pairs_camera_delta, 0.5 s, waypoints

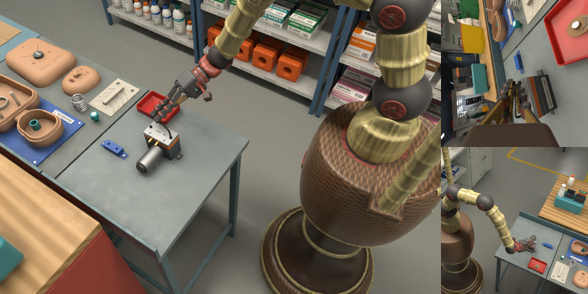R -203 -103 1164, -73 66 16, 40 24 88, 4. Base. Camera 1017, -1 -58 -81

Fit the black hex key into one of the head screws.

position x=+22 y=-5 z=+4 rotation rx=-0.3 ry=+10.1 rz=+13.5 grip=-4 | base forward=+0 left=+0 turn_left=+0.0
